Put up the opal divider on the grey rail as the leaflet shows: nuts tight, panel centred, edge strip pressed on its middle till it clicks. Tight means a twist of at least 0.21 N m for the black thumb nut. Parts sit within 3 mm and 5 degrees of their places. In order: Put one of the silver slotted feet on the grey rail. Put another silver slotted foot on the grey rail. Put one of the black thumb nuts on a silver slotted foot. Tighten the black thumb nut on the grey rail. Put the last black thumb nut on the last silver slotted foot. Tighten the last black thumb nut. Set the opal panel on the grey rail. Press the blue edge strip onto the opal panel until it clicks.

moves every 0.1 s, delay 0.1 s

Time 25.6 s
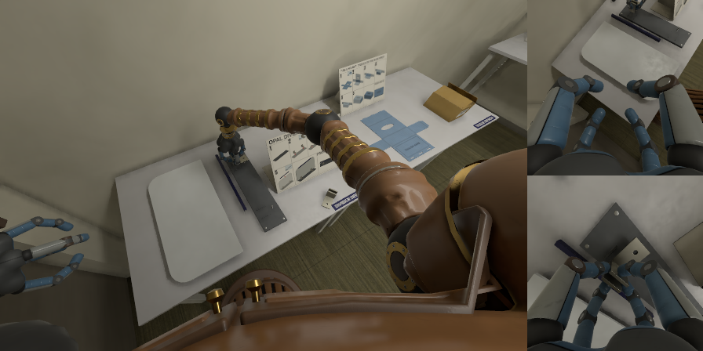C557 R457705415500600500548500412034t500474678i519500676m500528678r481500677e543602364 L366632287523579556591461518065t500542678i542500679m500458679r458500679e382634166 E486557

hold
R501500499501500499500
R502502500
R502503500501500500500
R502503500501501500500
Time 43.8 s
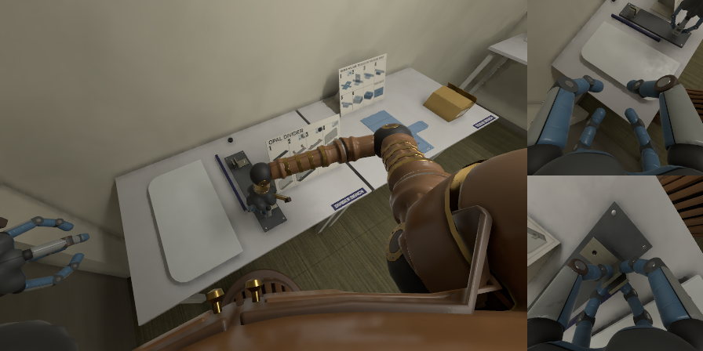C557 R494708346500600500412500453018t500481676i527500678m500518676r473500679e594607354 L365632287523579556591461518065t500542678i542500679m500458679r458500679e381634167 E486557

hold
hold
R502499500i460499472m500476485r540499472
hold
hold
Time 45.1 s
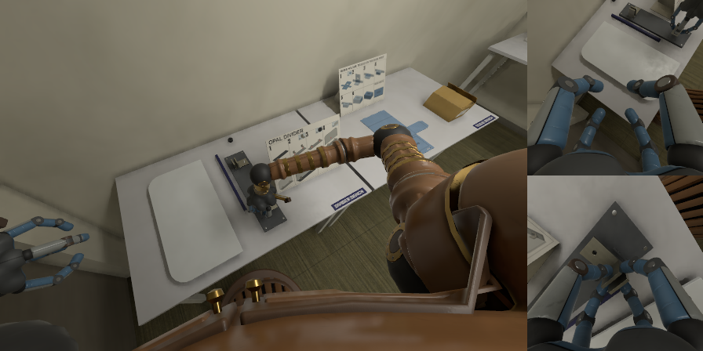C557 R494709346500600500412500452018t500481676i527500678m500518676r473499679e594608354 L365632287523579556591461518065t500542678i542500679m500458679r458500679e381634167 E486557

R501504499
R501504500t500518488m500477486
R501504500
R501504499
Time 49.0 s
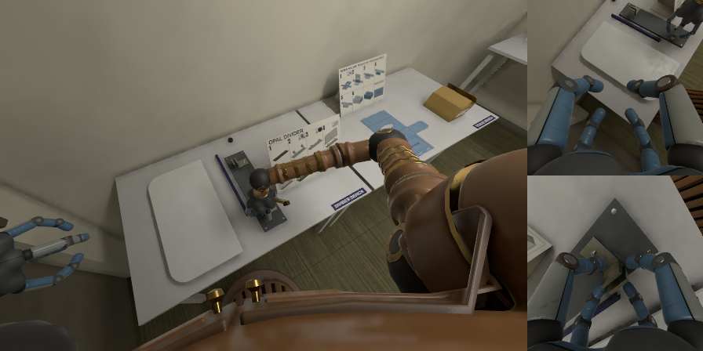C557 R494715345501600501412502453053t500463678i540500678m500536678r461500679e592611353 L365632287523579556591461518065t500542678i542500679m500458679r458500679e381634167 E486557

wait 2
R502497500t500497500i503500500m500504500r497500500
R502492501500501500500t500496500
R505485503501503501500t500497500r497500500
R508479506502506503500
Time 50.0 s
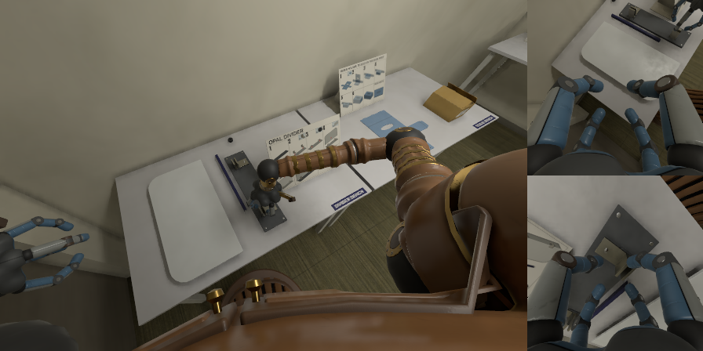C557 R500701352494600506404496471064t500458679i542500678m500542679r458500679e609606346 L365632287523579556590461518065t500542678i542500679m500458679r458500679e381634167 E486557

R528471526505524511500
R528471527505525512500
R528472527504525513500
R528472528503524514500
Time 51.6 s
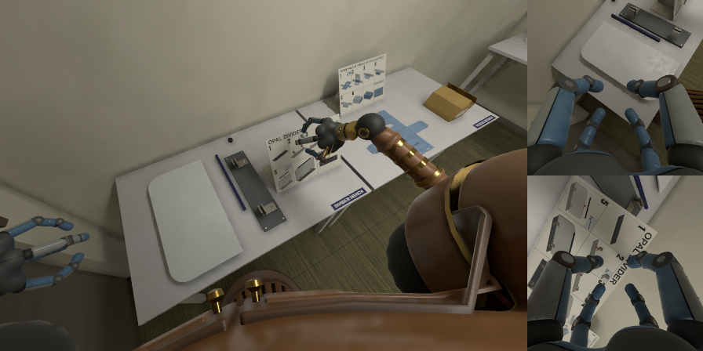C557 R545651401450571550484436575064t500458679i542500678m500542679r458500679e642622285 L365632288523579556591462518065t500542678i542500679m500458679r458500679e380634167 E486557

R520479520497513517500e495510492
R516483516498510514500
R511488511499507509500
R507492506499505506500
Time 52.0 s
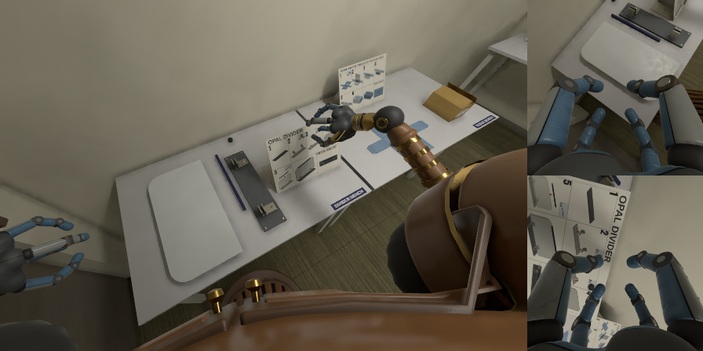C557 R554642411444560557517441579064t500458679i542500678m500542679r458500679e640626281 L365632288523579556591462518065t500542678i542500679m500458679r458500679e380634167 E486557

R503495503
hold
hold
hold
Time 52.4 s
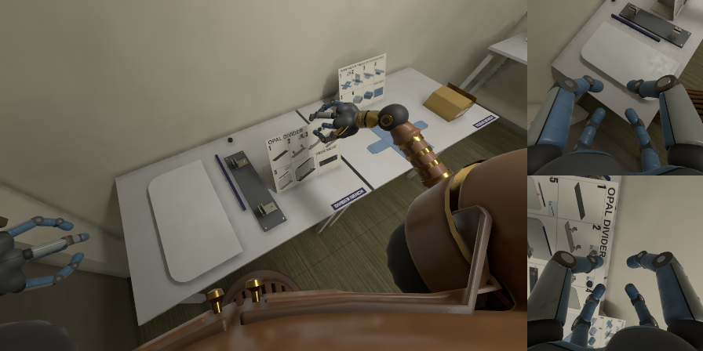C557 R556639413443558559523443579064t500458679i542500678m500542679r458500679e639627281 L365632288523579556591462518065t500542678i542500679m500458679r458500679e380634167 E486557

hold
hold
R499499498
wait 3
B501497498
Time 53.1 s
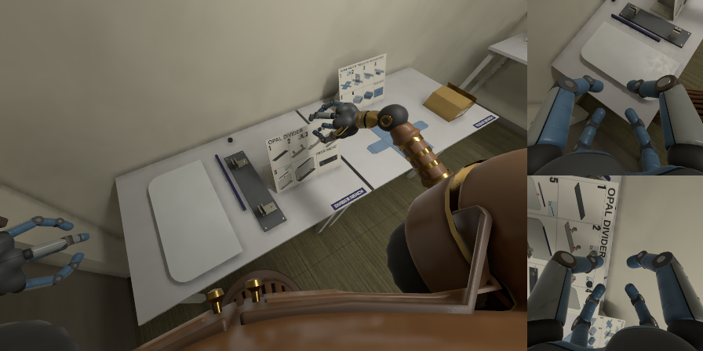C557 R555639413444558559523442578064t500458679i542500678m500542679r458500679e639628281 L365632288523579556591462518065t500542678i542500679m500458679r458500679e380634167 E486557

B505489492
B510477484
B515465476
B519455470
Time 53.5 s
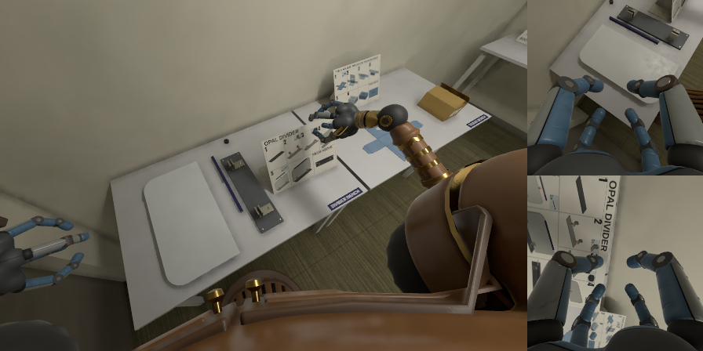C557 R556639413444558559523442578064t500458679i542500678m500542679r458500679e641628283 L366633288523579557590461518065t500542678i542500679m500458679r458500679e383634169 E486557

R506503503500500501500 B522448465
B523444462
B524443462
R498497496 B523445463
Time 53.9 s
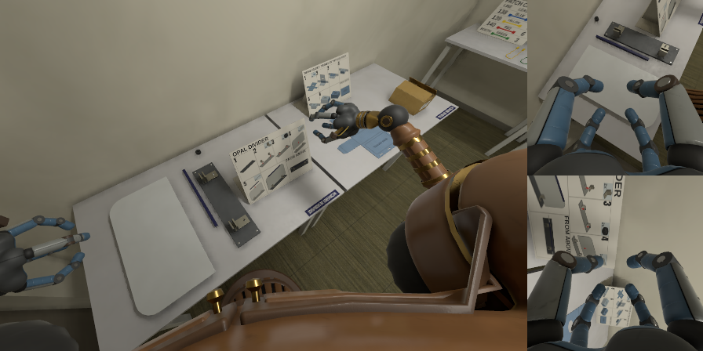C557 R556640413444558559523442578064t500458679i542500678m500542679r458500679e639628280 L366632288523580556591462518065t500542678i542500679m500458679r458500679e380634167 E486557

B520450465
B517457470
B514466477
B510478484
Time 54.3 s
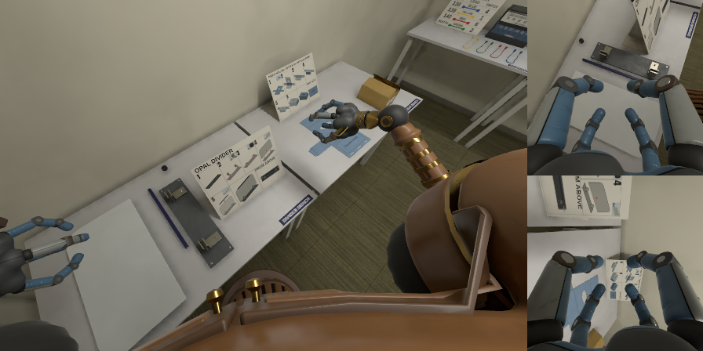C557 R555640412443557559523442578064t500458679i542500678m500542679r458500679e638628279 L365632287522580556591462518065t500542678i542500679m500458679r458500679e379634166 E486557

B505490492
hold
hold
hold
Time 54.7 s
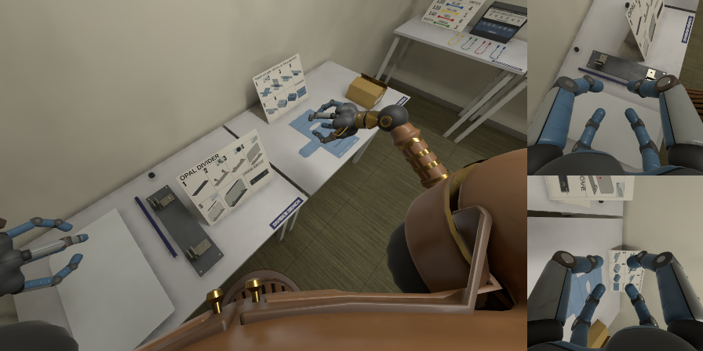C557 R555639412443557559523442578064t500458679i542500678m500542679r458500679e638628280 L364632287522580556591462518065t500542678i542500679m500458679r458500679e380634167 E486557

hold
hold
hold
hold
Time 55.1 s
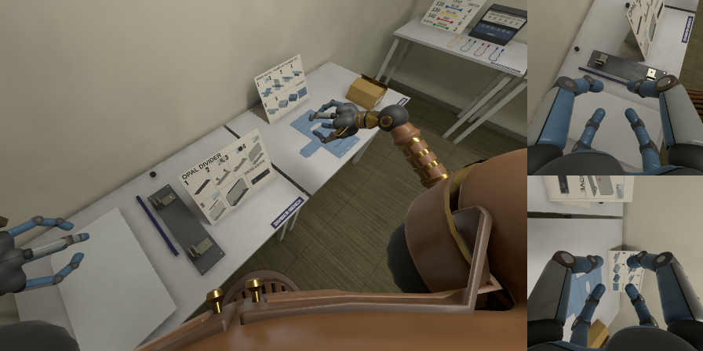C557 R555639413444557559523442578064t500458679i542500678m500542679r458500679e639628281 L365632288523579556591462518065t500542678i542500679m500458679r458500679e380634168 E486557

hold
hold
hold
E514500
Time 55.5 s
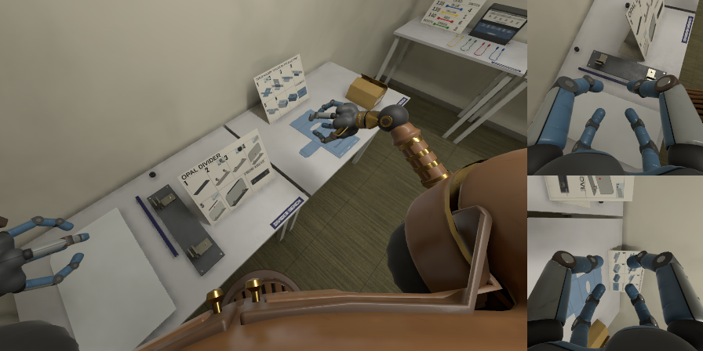C557 R555639413444557559523442578064t500458679i542500678m500542679r458500679e639628281 L365632288523579556591462518065t500542678i542500679m500458679r458500679e380634167 E486557

E542500
E576501
E603501
E615501
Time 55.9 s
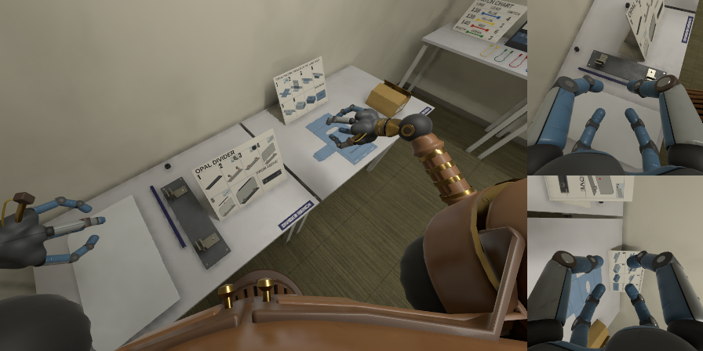C557 R581639402453557567535442574064t500458679i542500678m500542679r458500679e644628259 L374632306531579552592462505065t500542678i542500679m500458679r458500679e371634185 E494557

E609501
E584501
E550501
hold
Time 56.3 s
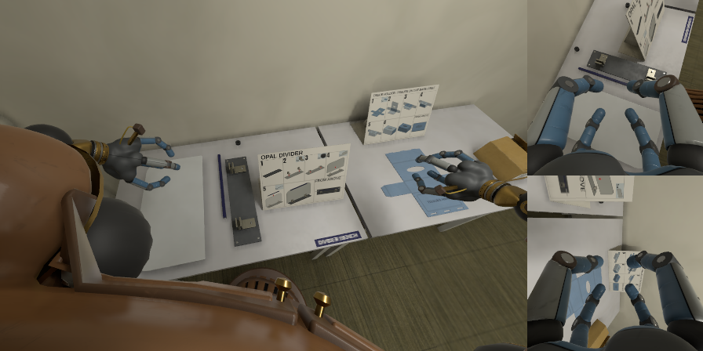C557 R650639341491557581566442548064t500458679i542500678m500542679r458500679e637628186 L423632356552579531583462460065t500542678i542500679m500458679r458500679e362634250 E523557

hold
hold
hold
hold
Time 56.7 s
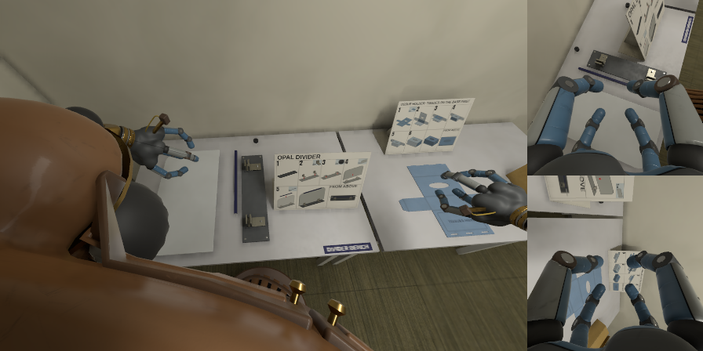C557 R655639333495557582568442545064t500458679i542500678m500542679r458500679e634628179 L429632359553579529581462456065t500542678i542500679m500458679r458500679e363634257 E526557

hold
L501502503
L504506508500499499500t500496499i493500498m500507498r507500498
L508511514501498499500t500499500i499500500m500501500r501500500
L511516521501497499500t500496499i493500498m500507498r507500498
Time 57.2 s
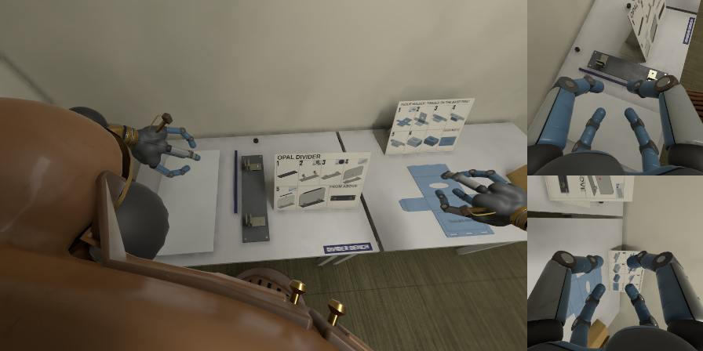C557 R655639333495557582568442545064t500458679i542500678m500542679r458500679e634628179 L431635363554579530581461457059t500540678i539500678m500461678r461500678e365636260 E526557

L514521528501496498500t500500501i502500501m500498501r498500501
L517525533502495498500
L519527537502495498500
L520527538502495498500t500501500
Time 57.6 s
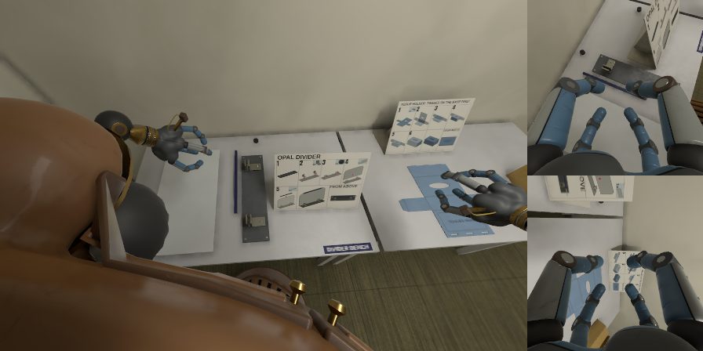C557 R655639333495557582568442545064t500458679i542500678m500542679r458500679e634628179 L438645378554577534582459461061t500540679i540500679m500460679r460500679e370642268 E526557

L520528539502494498500
L520528539502494498500
L520528538503495498500
L521528538503494498500
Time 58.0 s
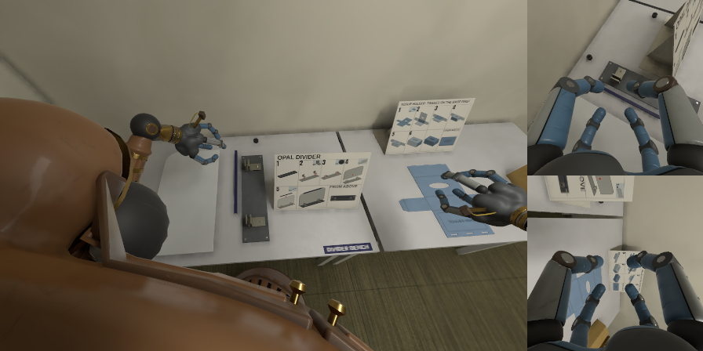C557 R655639333495557582568442545064t500458679i542500678m500542679r458500679e634628178 L447656393554575538584457466062t500541679i540500679m500460679r460500679e376648276 E526557

L521528539502494497500
L521528539502494497500
L520529539503494498500
L520528539503494498500
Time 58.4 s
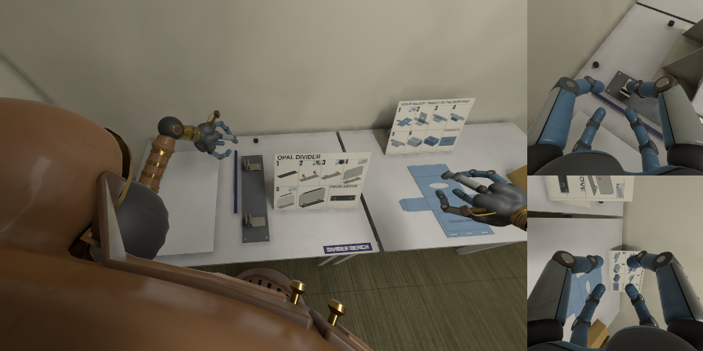C557 R655639333495557582568442545064t500458679i542500678m500542679r458500679e634628178 L456669411554572543584453472062t500541679i540500679m500460679r460500679e386654286 E526557

L520528539503495497500
L520528539503495497500
L519528539503494497500
L519528539503494497500
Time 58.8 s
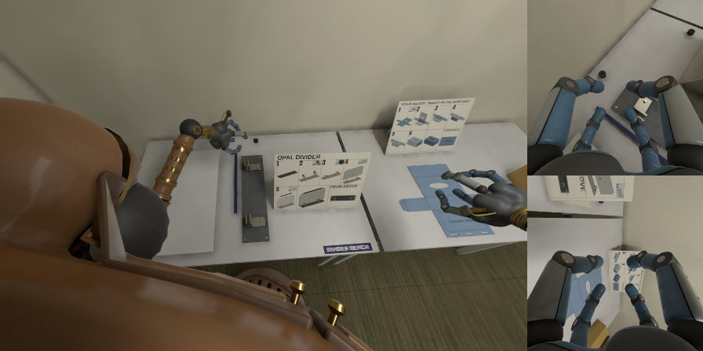C557 R655639333495557582568442545064t500458679i542500678m500542679r458500679e634628178 L466682428554569549584450477062t500541679i540500679m500460679r460500679e394657296 E526557

L520528539503494497500
L520528539503494497500
L519527538503494497500
L517525536502495497500
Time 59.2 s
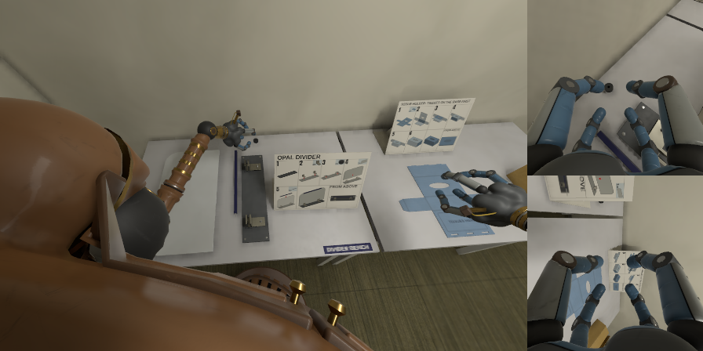C557 R654639333495557582568442545064t500458679i542500678m500542679r458500679e634628178 L476697448553565554583447482062t500541679i540500679m500460679r460500679e403656312 E526557

L515521531502495498500
L512516524503496498500e506491524
L508510516502497499500e499490519
L503505511502498499500e498492514
